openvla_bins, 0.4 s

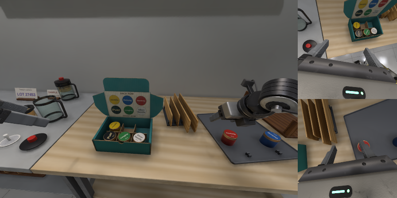R 291 78 437, 0 41 91, 100 1 0, 71. L -312 42 291, 29 39 87, 89 23 -40, 110. Base. Camera 417, 0 -87 -49

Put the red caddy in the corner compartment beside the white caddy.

169 141 130 127 141 135 164 128 128 128 128 128 128 255 128 128 128
